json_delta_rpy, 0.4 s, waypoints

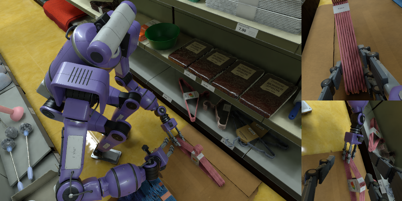R 435 -108 295, -1 80 -60, 79 38 49, 80. L 496 89 56, 62 -48 -62, -60 -80 0, 41. Camera 639 -651 1340, -25 62 -74, 96 26 -11

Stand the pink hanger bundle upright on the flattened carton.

{"right": {"position": {"x": 0.0, "y": 0.0, "z": -0.1}}, "left": {"position": {"x": -1.1, "y": -0.1, "z": 0.0}, "rotation": {"roll": 0.0, "pitch": -0.4, "yaw": 0.1}, "grip": 0.50}}
